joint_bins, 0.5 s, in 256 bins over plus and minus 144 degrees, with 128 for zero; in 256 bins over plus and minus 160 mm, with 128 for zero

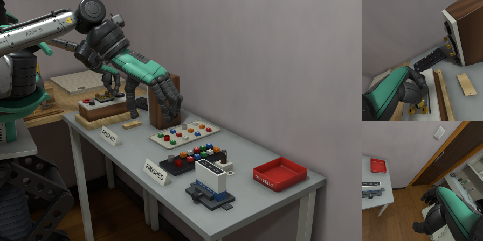R joints 84 138 -54 139 90 -74 48, 262 -479 343, 1 -1 -100, 77 -63 1, 60, tips 15 9 124, 21 84 125, 4 84 125, -12 85 122, -27 87 109. L joints 100 85 -111 128 42 -66 82, 443 340 115, 0 -1 -100, -91 -42 0, 0, tips 22 -47 121, 23 -52 123, 6 -61 126, -10 -43 56, -22 -42 51. Torso joints 264. Base. Camera -43 -1185 645, 43 82 -39, 88 -47 -3

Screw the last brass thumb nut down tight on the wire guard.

128 128 128 128 128 128 128 161 128 128 128 128 128 128 128 128 128 128 128 128 128 128 128 129 129 129 129 130 127 126 22 126 150 137 130 117 132 128 119 132 129 129 133 128 130 132 128 128 128 128
